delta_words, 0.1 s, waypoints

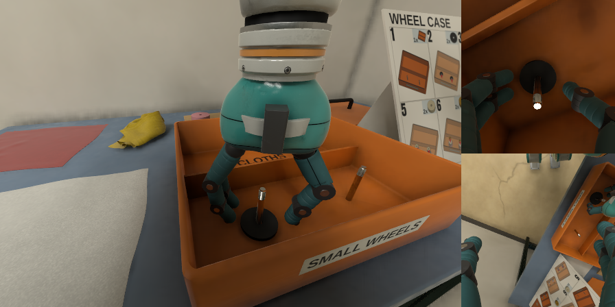R 189 -146 -18, 0 100 0, -71 0 71, 126, tips 0 -75 146, 12 74 147, -12 74 147. L 37 160 144, 1 100 1, 98 0 -19, 56, tips 0 37 145, 12 -36 147, -12 -36 147. Base. Head 45 30. Camera 196, 0 50 87, 100 0 0

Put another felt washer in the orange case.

R tipaway 0 L up 41 tipnear 1t500500500i500500500 B500500500 E500499
